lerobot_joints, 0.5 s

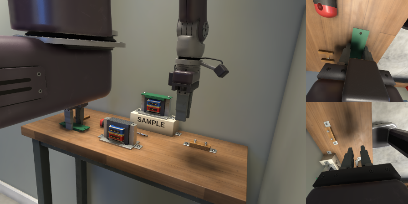R joints 11 32 23 112 -1 13 -101, 385 -254 145, 0 0 -100, -100 0 0, 24. L joints -5 48 41 85 -10 7 -74, 401 164 14, -1 2 -100, -100 -1 1, 39. Torso joints 845. Base. Camera -141 -394 323, 88 39 -27, 42 -90 7
{"right_j1.pos": 11.3, "right_j2.pos": 32.2, "right_j3.pos": 23.0, "right_j4.pos": 111.6, "right_j5.pos": -0.6, "right_j6.pos": 13.4, "right_j7.pos": -100.8, "right_grip.pos": 25, "left_j1.pos": -5.0, "left_j2.pos": 48.0, "left_j3.pos": 40.7, "left_j4.pos": 84.7, "left_j5.pos": -10.2, "left_j6.pos": 7.3, "left_j7.pos": -74.5, "left_grip.pos": 41, "t1.pos": 844.8, "forward.pos": 0.0, "left.pos": 0.0, "turn_left.pos": 0.0}

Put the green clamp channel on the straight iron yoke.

{"right_j1.pos": 11.3, "right_j2.pos": 32.2, "right_j3.pos": 23.0, "right_j4.pos": 111.6, "right_j5.pos": -0.6, "right_j6.pos": 13.4, "right_j7.pos": -100.9, "right_grip.pos": 25, "left_j1.pos": -7.1, "left_j2.pos": 41.4, "left_j3.pos": 39.5, "left_j4.pos": 90.1, "left_j5.pos": -7.8, "left_j6.pos": 9.7, "left_j7.pos": -74.8, "left_grip.pos": 33, "t1.pos": 844.9, "forward.pos": -0.2, "left.pos": 0.0, "turn_left.pos": 0.0}
